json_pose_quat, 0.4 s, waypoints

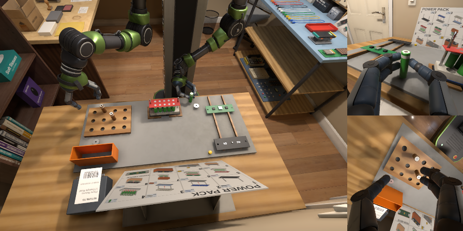R 455 -488 163, 0 0 -100, -63 77 0, 64, tips 0 -41 146, 12 40 147, -12 39 147. L 377 -24 53, 93 37 -3, 37 -93 1, 13, tips 0 15 145, 12 -15 146, -12 -16 146. Base. Camera 900 -199 688, -54 9 -84, 12 99 3
{"right": {"position": [0.455, -0.488, 0.163], "rotation": [0.002, -0.337, 0.942, 0.001], "gripper": 0.064, "thumb": [0.000, -0.041, 0.146], "index": [0.012, 0.040, 0.147], "middle": [-0.012, 0.039, 0.147]}, "left": {"position": [0.377, -0.024, 0.053], "rotation": [0.129, -0.703, -0.139, -0.685], "gripper": 0.013, "thumb": [0.000, 0.015, 0.145], "index": [0.012, -0.015, 0.146], "middle": [-0.012, -0.016, 0.146]}, "base": [0.000, 0.000, 0.000]}

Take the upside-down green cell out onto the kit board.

{"right": {"middle": [-0.012, 0.040, 0.147]}, "left": {"position": [0.378, -0.024, 0.050], "gripper": 0.000, "thumb": [0.000, 0.014, 0.144], "index": [0.012, -0.014, 0.146], "middle": [-0.012, -0.015, 0.146]}}
